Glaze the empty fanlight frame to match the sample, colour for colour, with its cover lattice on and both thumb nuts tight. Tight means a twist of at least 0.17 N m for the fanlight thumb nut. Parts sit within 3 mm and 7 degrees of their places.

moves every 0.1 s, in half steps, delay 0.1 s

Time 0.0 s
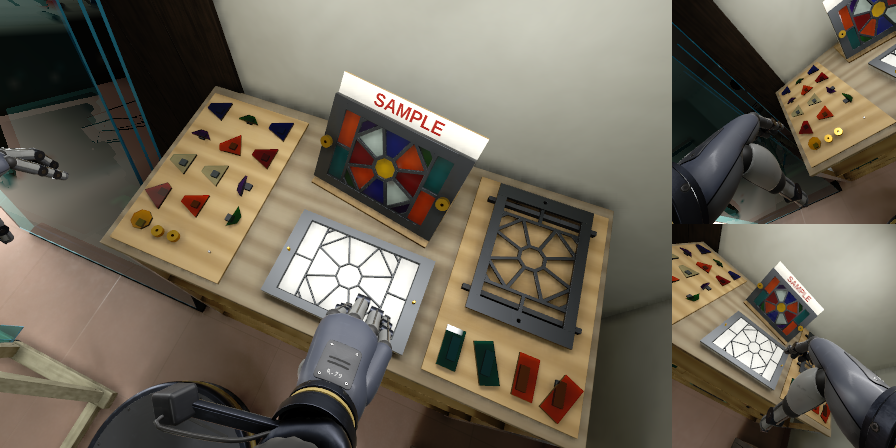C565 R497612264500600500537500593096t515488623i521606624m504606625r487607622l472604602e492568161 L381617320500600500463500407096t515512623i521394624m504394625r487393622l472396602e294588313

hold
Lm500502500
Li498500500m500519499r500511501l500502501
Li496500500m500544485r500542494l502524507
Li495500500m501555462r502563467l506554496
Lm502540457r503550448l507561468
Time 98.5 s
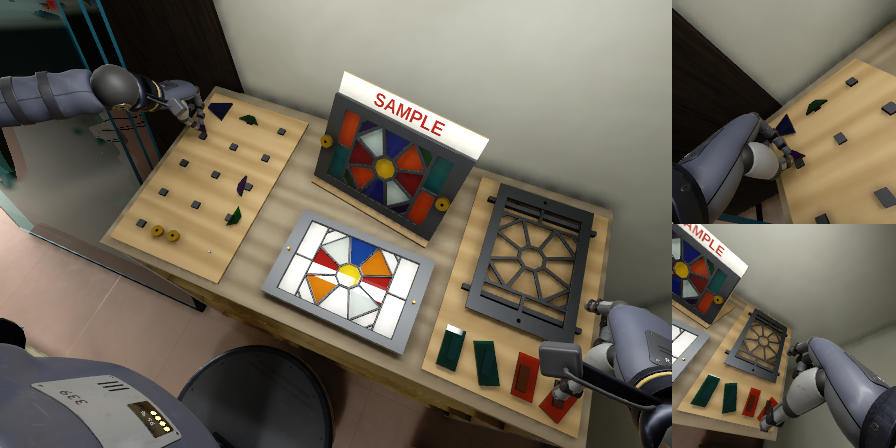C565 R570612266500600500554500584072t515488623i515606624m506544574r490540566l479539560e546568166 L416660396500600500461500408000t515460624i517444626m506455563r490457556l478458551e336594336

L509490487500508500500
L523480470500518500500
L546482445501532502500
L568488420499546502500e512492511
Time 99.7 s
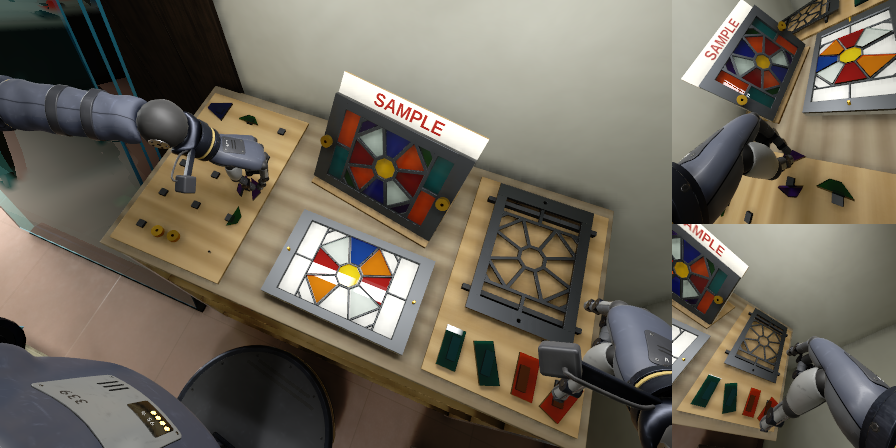C565 R570612266500600500554500584072t515488623i515606624m506544574r490540566l479539560e546568166 L457656348495600499402495482000t515460624i517445626m506455563r490457556l478458551e354591346

L588500395494564502500
L588500393496562499500
L590500393494562500500
L590500395494562500500e629520498
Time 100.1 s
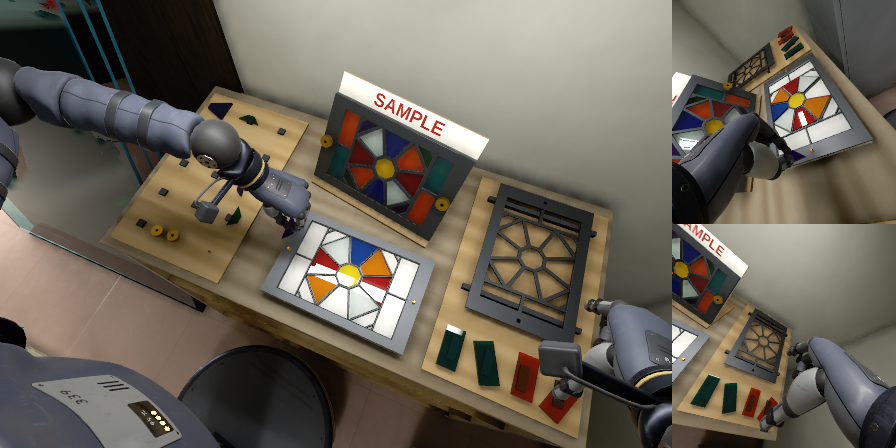C565 R570612266500600500554500584072t515488623i515606624m506544574r490540566l479539560e546568166 L476657325494600498405494529000t515459624i517445626m506455563r490457556l478458551e377592352

L590502395494562500500e635520486
L588502395494562500500
L585504398494562500500
L582504403494558500500
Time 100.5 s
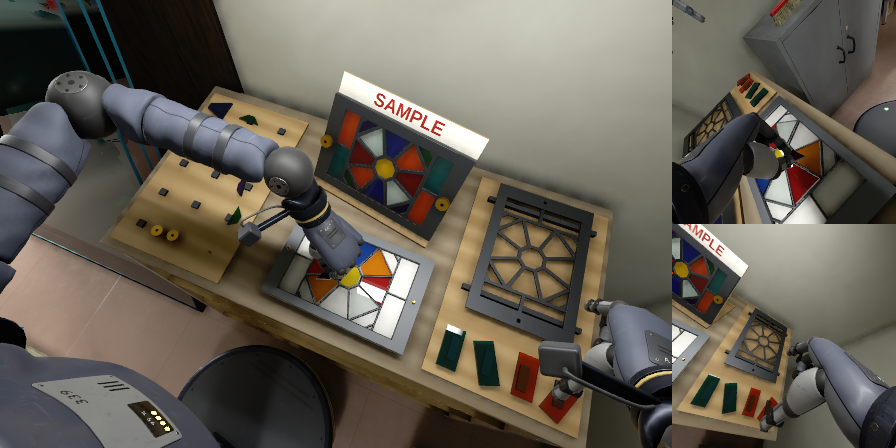C565 R570612266500600500554500584072t515488623i515606624m506544574r490540566l479539560e546568166 L496657302491600497428496570000t515459624i517445626m506455563r490457556l478458551e407597349

L571510415496550499500e612526440
L557514431496540499500
L532524459498524499500
L512530484499510498500
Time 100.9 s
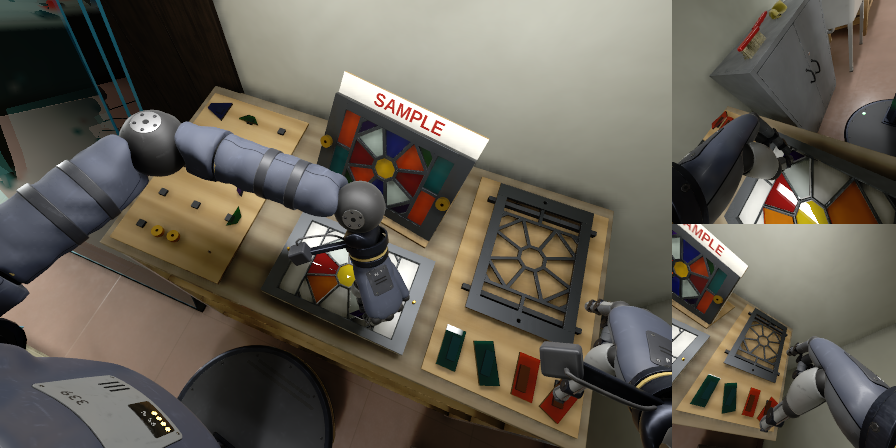C565 R570612266500600500554500584072t515488623i515606624m506544574r490540566l479539560e546568166 L510660285490599496456499590000t515459624i517445626m506455563r490457556l478458551e432603337

L501520498
hold
hold
hold
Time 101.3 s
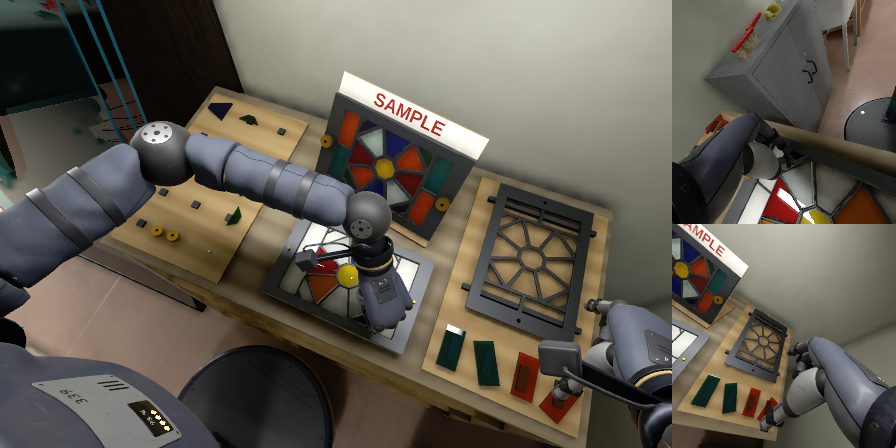C565 R569612266500600500554500584072t515488623i515606624m506544574r490540566l479539560e546568166 L511663284490599496458499591000t515459624i517445626m506455563r490457556l478458551e434607334

L501506502
L499510502
L498512501
L500510500
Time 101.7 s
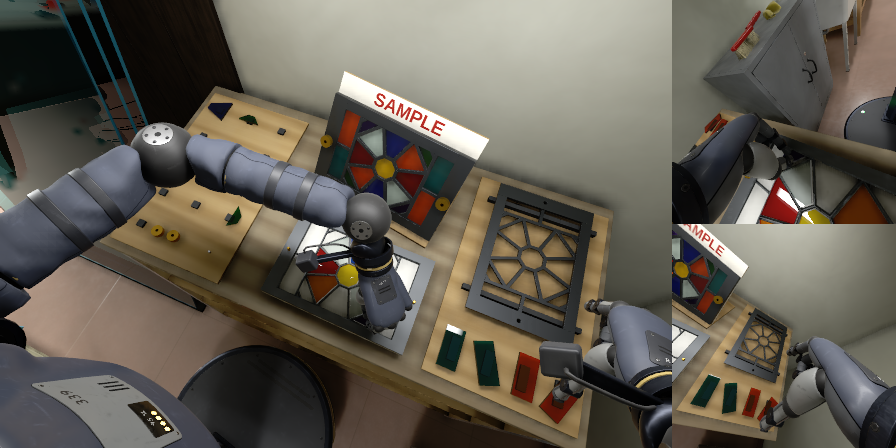C565 R570612266500600500554500584072t515488623i515606624m506544574r490540566l479539560e546568166 L511664285490599497458499591000t515459624i517445626m506455563r490457556l478458551e434607334

L500508500
hold
hold
L500502500
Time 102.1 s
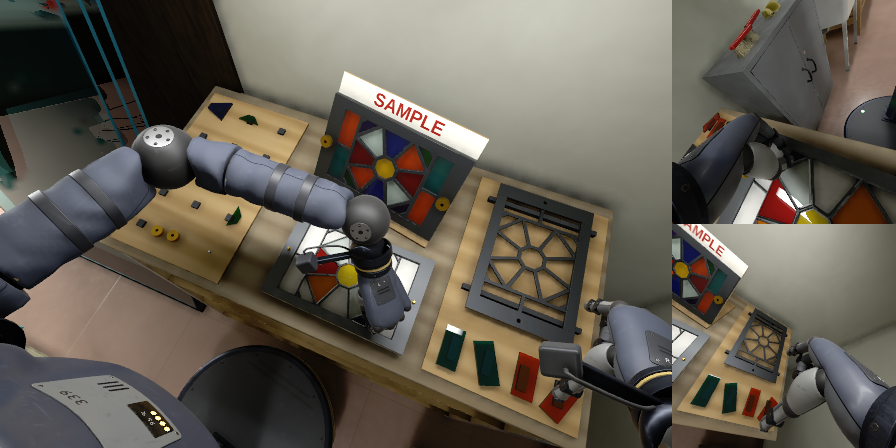C565 R570612266500600500554500584072t515488623i515606624m506544574r490540566l479539560e546568166 L511666285490599497458499591000t515460624i517445625m506455563r490457556l478458551e434608334

hold
hold
hold
Lt500494498i500505498m500500502r500501502l500501501
L500498500t500501499i499499499m500501507r500501504l500501503
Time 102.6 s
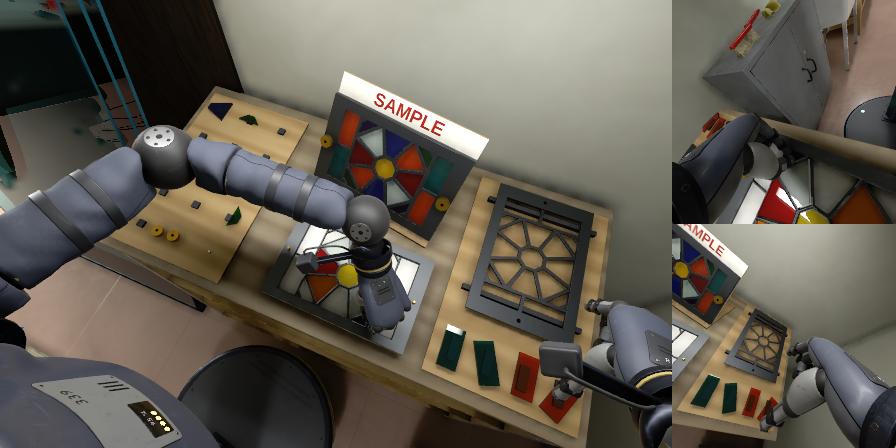C565 R570612266500600500554500584072t515488623i515606624m506544574r490540566l479539560e546568166 L511666285490599497458499591000t515460624i517445625m506455563r490457556l478458551e434608334

Lt500506500i499495500m500501506r500504507l501503506
Lt500507500i499494500m500501508r500502507l501502507
Lr500501505
Lt500502500i500498500r500499503
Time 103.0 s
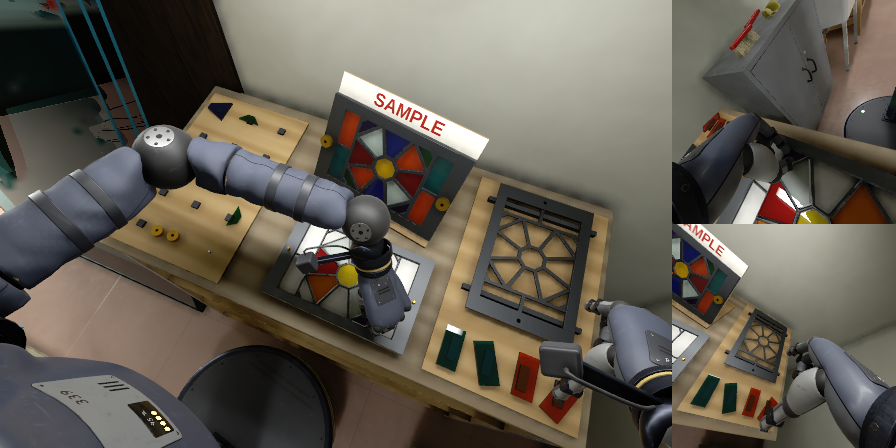C565 R570612266500600500554500584072t515488623i515606624m506544574r490540566l479539560e546568166 L511666285490599497458499591001t515465624i516441625m506457570r490460563l479461557e434608334

L500496500r500500502
L499492502500498500500m500500501
L495482510500494500500
L486474525502488499500
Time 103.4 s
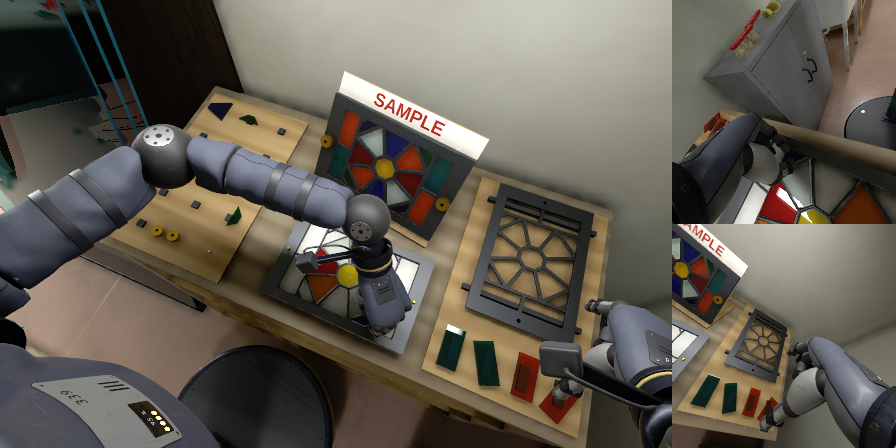C565 R570612266500600500554500584072t515488623i515606624m506544574r490540566l479539560e546568166 L511665285490599496458499591004t515467624i516440625m506457574r490460566l479461559e434608334

L470476555504472499500e444468543
L454484584504454501500
L441492605504444501500
L435494613504440499500
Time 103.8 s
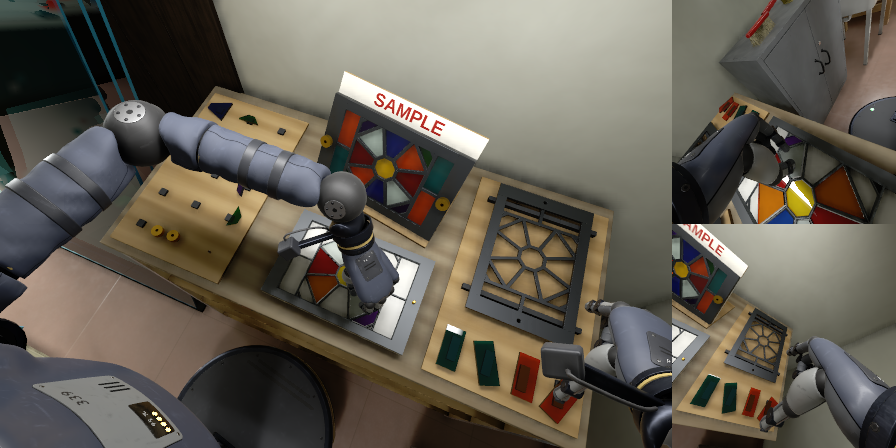C565 R570612266500600500554500584072t515488623i515606624m506544574r490540566l479539560e546568166 L505660296491600497440497580003t515467624i516439625m506457574r490460566l479461559e422602342

L435496615506438498500e386462539
L437498614506438500500
L437498614506438500500
L436500617506436498500
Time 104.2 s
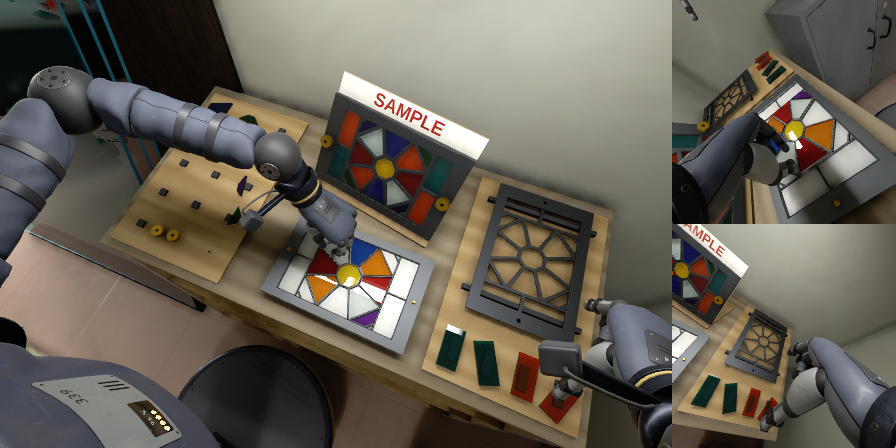C565 R569612266500600500554500584072t515488623i515606624m506544574r490540566l479539560e546568166 L491660320493600498411495545004t515467624i516439625m506457574r490460566l479461559e398595351

L436500617504436499500e409482503
L436500617504438499500e422484498
L436500617504438499500e427488494
L436500617504438499500e435494492
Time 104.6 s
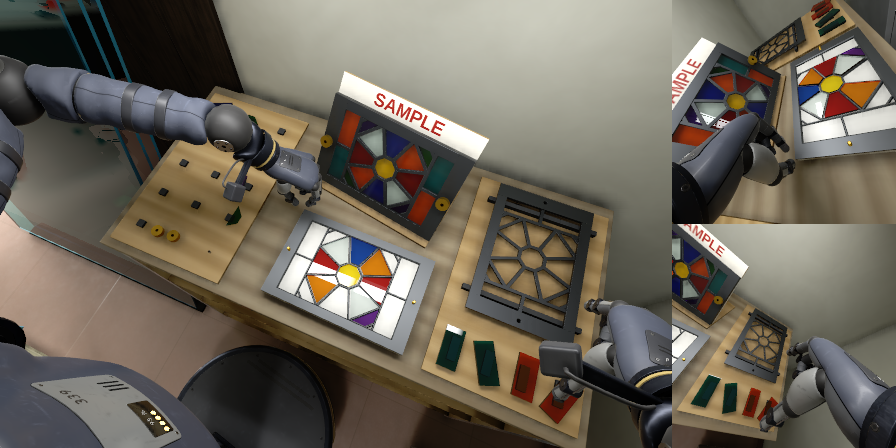C565 R569612266500600500554500584072t515488623i515606624m506544574r490540566l479539560e546568166 L477660346496600498400496499004t515467624i516439625m506457574r490460566l479461559e378591352

L438500616504438499500e445498491
L435500615504436499500e458500491
L436500617504436499500e464498492
L438500616504438499500
